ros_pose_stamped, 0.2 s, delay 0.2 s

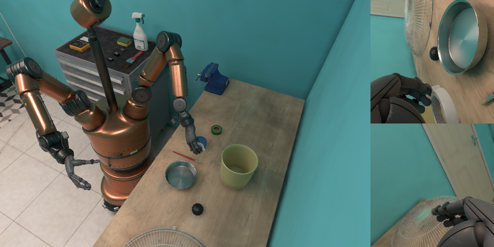R 541 -101 262, 35 90 -24, 92 -38 -7, 81, tips 13 -10 103, 18 89 104, 3 90 105, -11 90 102. L 438 357 112, 25 50 -83, -91 41 -3, 55, tips 13 -7 105, 18 -76 105, 3 -73 105, -10 -70 102. Camera 1104 76 1054, -65 21 -73, 31 95 0
right_pose: {position: {x: 0.5413, y: -0.1012, z: 0.2616}, orientation: {x: -0.667, y: -0.422, z: -0.495, w: 0.365}}
right_gripper: {position: 0.0806}
right_thumb: {thumb_x: 0.0125, thumb_y: -0.0103, thumb_z: 0.1033}
right_index: {index_x: 0.0178, index_y: 0.0890, index_z: 0.1043}
right_middle: {middle_x: 0.0033, middle_y: 0.0896, middle_z: 0.1053}
right_ring: {ring_x: -0.0106, ring_y: 0.0899, ring_z: 0.1022}
left_pose: {position: {x: 0.4382, y: 0.3565, z: 0.1122}, orientation: {x: -0.524, y: 0.800, z: 0.148, w: 0.250}}
left_gripper: {position: 0.0548}
left_thumb: {thumb_x: 0.0126, thumb_y: -0.0074, thumb_z: 0.1046}
left_index: {index_x: 0.0182, index_y: -0.0763, index_z: 0.1052}
left_middle: {middle_x: 0.0031, middle_y: -0.0732, middle_z: 0.1051}
left_ring: {ring_x: -0.0102, ring_y: -0.0700, ring_z: 0.1024}

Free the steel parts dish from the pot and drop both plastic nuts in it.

right_pose: {position: {x: 0.5414, y: -0.1012, z: 0.2615}, orientation: {x: -0.667, y: -0.421, z: -0.495, w: 0.365}}
left_pose: {position: {x: 0.4748, y: 0.2700, z: 0.1000}, orientation: {x: -0.482, y: 0.826, z: 0.136, w: 0.258}}
left_gripper: {position: 0.0398}
left_thumb: {thumb_x: 0.0148, thumb_y: -0.0266, thumb_z: 0.1026}
left_index: {index_x: 0.0170, index_y: -0.0596, index_z: 0.1044}
left_middle: {middle_x: 0.0030, middle_y: -0.0715, middle_z: 0.1052}
left_ring: {ring_x: -0.0103, ring_y: -0.0698, ring_z: 0.1024}
